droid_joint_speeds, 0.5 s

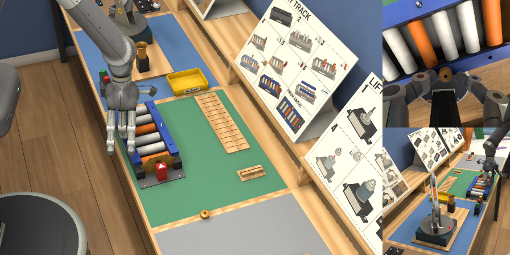R joints -17 23 -16 124 -6 40 82, 492 4 78, -1 -7 -100, -7 -100 7, 32, tips 0 -29 176, 30 122 159, 0 26 178, -30 121 161. Torso joints 732. Base. Camera 610 -1245 1238, 5 73 -68, 100 -6 1

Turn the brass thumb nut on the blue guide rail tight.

[0.47, -0.09, 0.50, 0.11, -0.23, -0.22, -1.76, 0.79, 0.000, 0.000, 0.000, 0.000, 0.001, -0.002, 0.000, 0.000, 0.000, 0.000, 0.005, -0.001, 0.000, 0.000, 0.000, 0.000]
